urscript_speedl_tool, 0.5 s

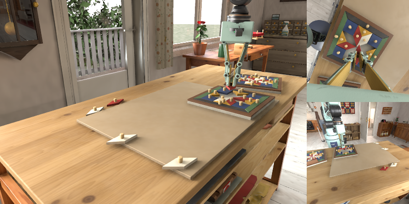R 331 269 983, -2 100 -1, -93 -1 38, 11. Camera 1198, -1 35 94, 100 2 0

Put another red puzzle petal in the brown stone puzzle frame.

speedl(in_tool([-0.030, -0.011, 0.023, 0.00, 0.00, -0.07]), a=5)
rq_move(255)
